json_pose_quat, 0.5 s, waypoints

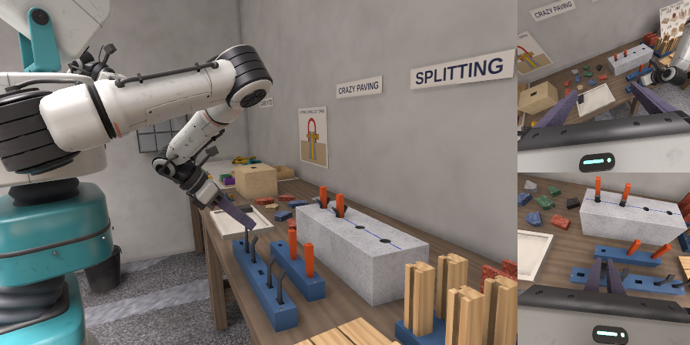R 459 -68 119, 67 -20 -71, -28 -96 0, 13. L 348 256 433, 69 -42 -59, -55 -83 -5, 128. Base. Camera 71 -738 399, 53 83 -19, 83 -55 -7
{"right": {"position": [0.459, -0.068, 0.119], "rotation": [0.053, 0.916, -0.131, 0.375], "gripper": 0.013}, "left": {"position": [0.348, 0.256, 0.433], "rotation": [0.108, 0.850, -0.268, 0.442], "gripper": 0.128}, "base": [0.000, 0.000, 0.000]}

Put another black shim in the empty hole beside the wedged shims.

{"right": {"position": [0.473, -0.080, 0.209], "rotation": [0.051, 0.917, -0.131, 0.374], "gripper": 0.008}, "left": {"position": [0.347, 0.256, 0.433], "rotation": [0.107, 0.849, -0.268, 0.442]}, "base": [0.001, 0.000, 0.000]}
